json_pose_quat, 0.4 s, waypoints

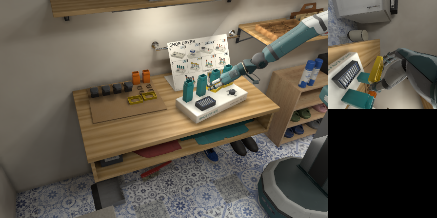R 672 -265 1021, 28 -64 -72, 94 32 8, 75, tips 16 1 124, 24 94 125, 6 89 125. Base. Camera 1312 704 1751, -27 -74 -62, -94 34 1
{"arm": {"position": [0.672, -0.265, 1.021], "rotation": [0.325, 0.553, 0.744, -0.186], "gripper": 0.075, "thumb": [0.016, 0.001, 0.124], "index": [0.024, 0.094, 0.125], "middle": [0.006, 0.089, 0.125]}, "base": [0.000, 0.000, 0.000]}

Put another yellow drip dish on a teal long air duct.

{"arm": {"position": [0.673, -0.265, 1.020], "rotation": [0.325, 0.552, 0.745, -0.186], "gripper": 0.058, "thumb": [0.016, 0.013, 0.125], "index": [0.023, 0.085, 0.126], "middle": [0.006, 0.086, 0.125]}, "base": [-0.059, -0.001, 0.032]}
